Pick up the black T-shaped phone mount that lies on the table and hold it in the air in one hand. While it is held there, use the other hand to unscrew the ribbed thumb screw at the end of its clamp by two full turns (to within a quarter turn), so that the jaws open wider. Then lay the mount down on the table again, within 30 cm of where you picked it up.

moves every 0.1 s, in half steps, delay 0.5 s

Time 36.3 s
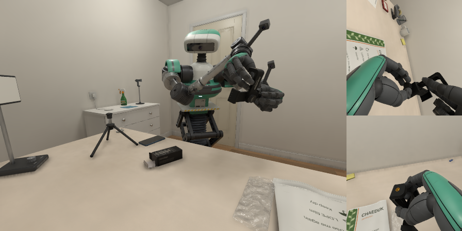C512 R551499358524574437411491456023t515528624i524567625m506565625r490543556l478542550e510512449 L564509371417496444454447571009t515466624i524442625m506440624r490460559l479460553e636523482

L500498500570504547500
L501498502540502525500m500504498r500499499
L498500501513500509500
Lt501493498i499504499r500498499
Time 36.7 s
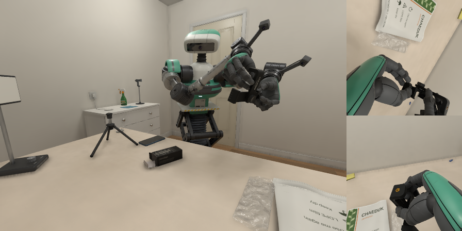C512 R551499358524574437411491456023t515528624i524567625m506565625r490543556l478542550e510512449 L565508371417497444495401512009t515465624i524441625m506440625r490459557l478459552e629516473

Lt501495498i499503499m500502499
L501498502t501496499i500502499r500499500
L503498501t500498500i500501500m500501500r500501500
L505500502t500500501i500499500m500499500
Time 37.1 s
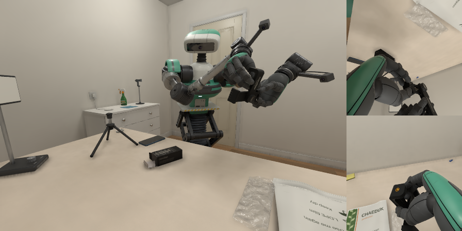C512 R551499358524574437411491456023t515528624i524567625m506565625r490543556l478542550e510512449 L565508371417498445522407471009t515465624i524441625m506440624r490458556l478458551e624511469

L513500509t500501500
L524500518t500501500i500498500m500498500
L540500528t500505499i500495500m500495500r500501502l500501501
R498500501 L548502533t500507500i500492500m500494500r500501504l500501504
R488510499500492509500 L532500522m500495500l500501503
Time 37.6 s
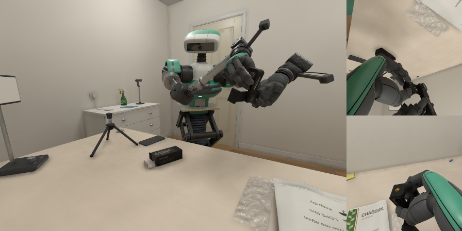C512 R551499358524574437411491456023t515528624i524567625m506564625r490543556l478542550e510512449 L565508371417497444523407471012t515467625i524441625m506439625r490458556l478458551e624511469

R473522495501482517500 Lt500504500r500501507l501501505
R458536491502472528500t505526491m499489495 Lr500501505
R450544488502464537500e420532504 Lr500501505l500500503
R451548490503460539500e408522506 Lr500500502l500500502
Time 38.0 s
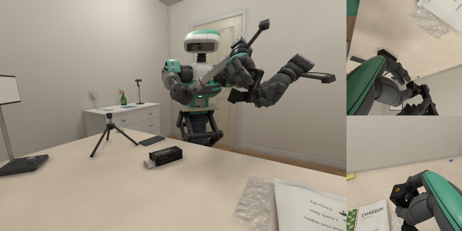C512 R551499358524574437411491456023t515528624i524567625m506565625r490543556l478542550e510512449 L571509375417497444522407471017t515469624i524437625m506436625r490458557l478459552e631515474

R456548492503460539500e414516509 L499498503
R461546492503458539500 L499498503502500499500r500500501
R462548494503458540500 Ll501500501
R464546493503460540500
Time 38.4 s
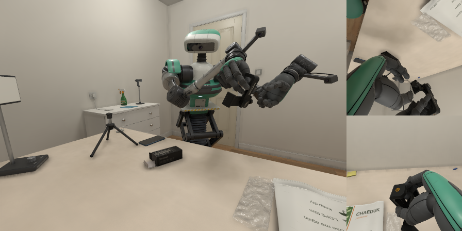C512 R545505357521578441422478442023t515528624i524567625m506564625r490543556l478542550e498518450 L574509377417497444523407471027t515474624i524432625m506432625r490460564l479460557e631516474

R468548493503460539500 L499498503
R471548494503460539500
R471548496501460539500
R471550496501460539500
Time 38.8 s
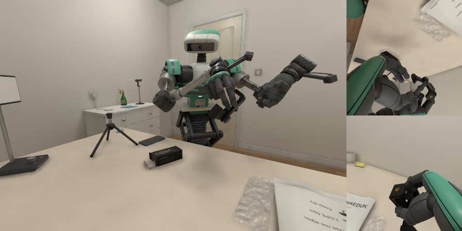C512 R534517355512585449457458420023t516528624i524567625m506564625r490543556l478542550e480521453 L574509377417498444522407470027t515474624i524432625m506432625r490460566l478460559e631515474

R473554495503460539500
R476558496503460539500t503527491m500490496
R476560496503460539500e465480505
R479566497503460539500
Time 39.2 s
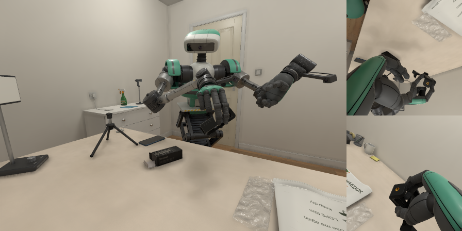C512 R527528353500588452497452412023t516528624i524567625m506564625r490543556l478542550e469521456 L574509377417498444522407470027t515474624i524432625m506432625r490460566l479460559e632515474

R479574497503460539500 L500498500499500498500
R481588498503460539500
R481594498502462537500
R487588500502472528500
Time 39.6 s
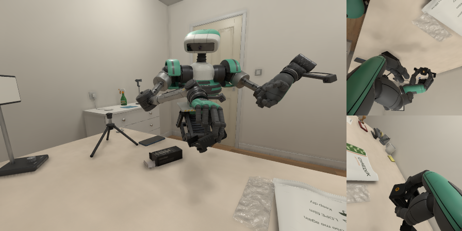C512 R522539352490587452532457415023t516528624i524567625m506564625r490543556l478542550e461518458 L574509377417498444522407470027t515474624i524432625m506432625r490460566l479460559e632516474

R494572501501482517500
R496554502500490509500
R498538501500496504500
R500524500
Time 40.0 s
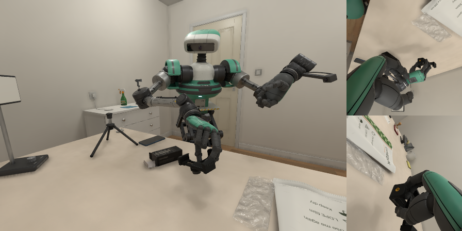C512 R517556351479584449565474429023t516528624i524567625m506564625r490543556l478542550e458516459 L574509377417499444521407470027t515474624i524432625m506432625r490460566l479460559e632515474

R500514500
R500506500t502527490
R501502502
R501500502500498500500
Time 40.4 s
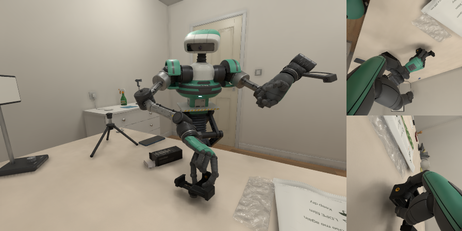C512 R515571351475581447576483438023t516528624i524567625m506564625r490543556l478542550e461518459 L574509377417499444521407470027t515474624i524432625m506432625r490460566l479460559e632515474

hold
R500498500500500500500
R500500500t503520494i498488497m500492497
Rt501507499i499496499m500497499
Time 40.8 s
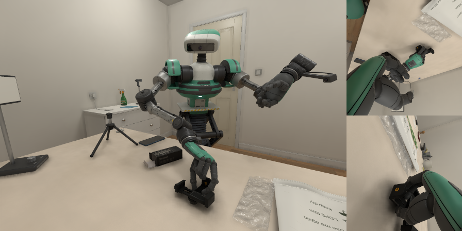C512 R515574351475581447576483438023t515528624i524567625m506565625r490543556l478542550e462519459 L574509377417499444521407470027t515474624i524432625m506432625r490460566l479460559e632515474

R500502500t500499500i500501500m500501500
Rt500499500i500501500
Rt500498500i500502500m500503500
Rt500498500i500502500m500503500
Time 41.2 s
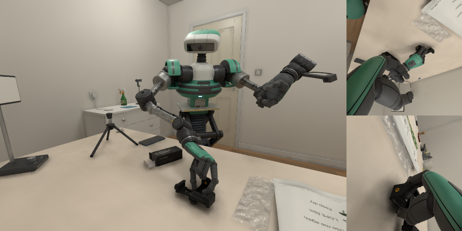C512 R515574351475581447577483438023t515528624i524567625m506565625r490543556l478542550e462519459 L574509377417499444521407470027t515474624i524432625m506432625r490460566l479460559e632515474

R498500501t500493500i500505500m500507500r500499501l500499501
R498498501t501487500i500509500m500510500r500499504l501497503
R500494500t501487500i500507500l500499504
R500478500t502489500i500503500r500499507l500499503
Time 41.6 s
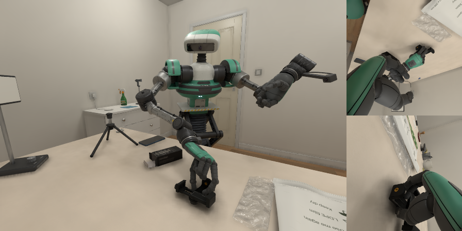C512 R515574351475581447577483438026t514526624i524569625m506565625r490543556l478542550e462519459 L574509377417499444521407470027t515474624i524432625m506432625r490460566l479460559e632515474

R498458501504500498500t501495500l500500505
R496434502513500494500t500502500r500499505
R495416503523500492500t500505500l501500504
R491412504534500488500
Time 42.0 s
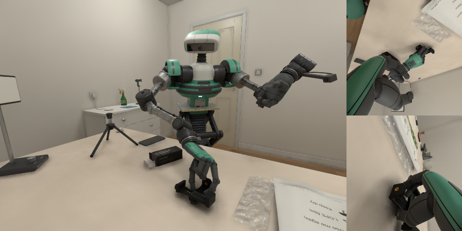C512 R515574351475581447577483438042t514519624i524576625m506574625r490542558l478540552e462519459 L574509377417499444521407470027t515474624i524432625m506432625r490460566l479460559e632515474

R492418506543500482500
R492436506541500483500e513456476
R495458504532498487500
R499480503516498492500
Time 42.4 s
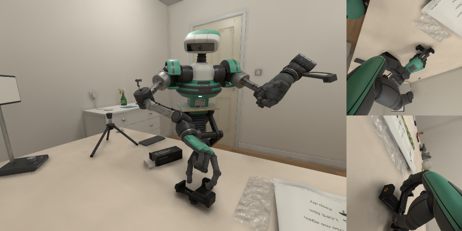C512 R514564351478585452576485437049t515513624i524577625m506577625r490540565l478539558e458512457 L574509377417498444521407470027t515474624i524432625m506432625r490460566l479460559e632515474

hold
hold
hold
hold
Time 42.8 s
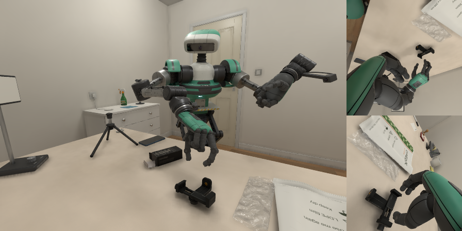C512 R513549354488597478575494434046t515516624i524577625m506577625r490540566l479540559e460503452 L574509377417499444521407470027t515474624i524432625m506432625r490460566l479460559e632516474

hold
hold
hold
hold
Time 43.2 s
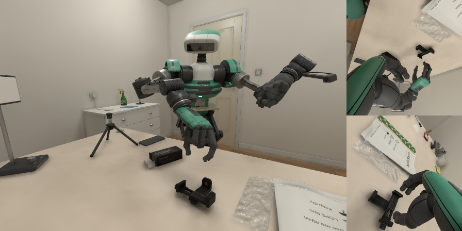C512 R513547354490598482576495435046t515516624i524577625m506577625r490540566l479540559e461503452 L574509377417499444521407470027t515474624i524432625m506432625r490460566l479460559e632515474

hold
hold
hold
hold
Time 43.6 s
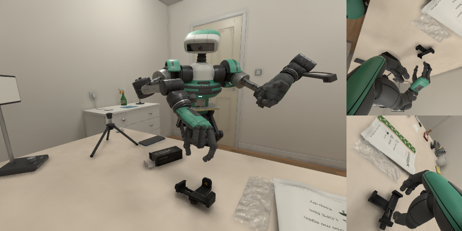C512 R513547354490598482575495435046t515516624i524577625m506577625r490540566l479540559e461503452 L574509377417499444521407470027t515474624i524432625m506432625r490460566l479460559e632515474

hold
hold
hold
hold
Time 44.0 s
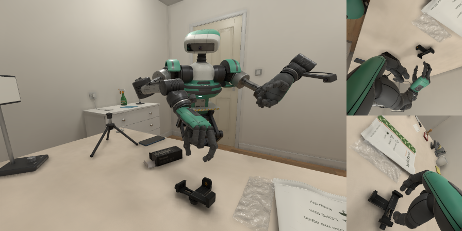C512 R513547354490598482575495435046t515516624i524577625m506577625r490540566l479540559e461503452 L574509377417499444521407470027t515474624i524432625m506432625r490460566l479460559e632515474

done
